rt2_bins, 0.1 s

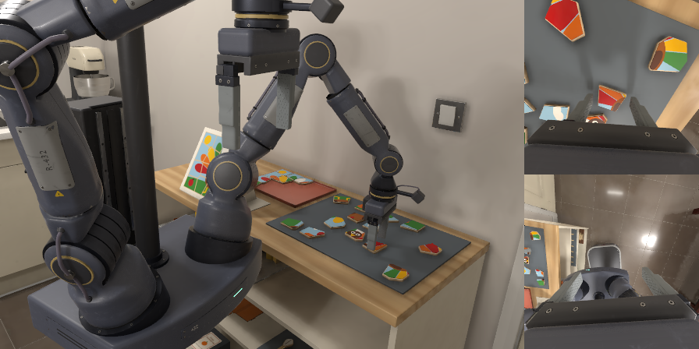R 354 -130 453, 0 0 -100, 0 -100 0, 110. L 358 440 36, -1 0 -100, -3 -100 0, 68. Base. Camera 644 -571 587, -51 79 -35, 84 55 2

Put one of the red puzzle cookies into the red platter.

0 128 128 128 128 128 128 0 128 128 128 128 128 128 98 128 128 128
